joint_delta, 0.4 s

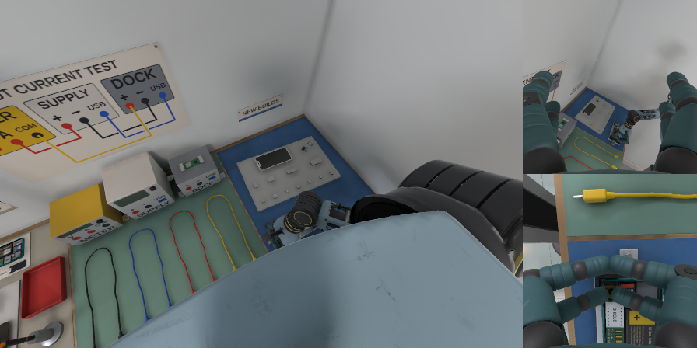R joints -34 34 -22 127 32 -72 33, 202 -138 39, -3 34 -94, 100 -1 -4, 0, tips 19 -7 108, 19 7 109, -19 9 110, -19 -9 110. L joints 42 52 18 93 -51 94 -99, 427 313 651, 25 -96 -7, -88 -26 40, 112, tips 19 66 131, 19 -66 131, -19 -66 131, -19 66 131. Torso joints 898. Base. Head -28 60. Camera 110 -30 720, 44 -24 -87, -48 -88 0

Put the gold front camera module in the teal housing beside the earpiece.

R502498494486493513492500t500501499i500499499m500495497r500504497 B500500500
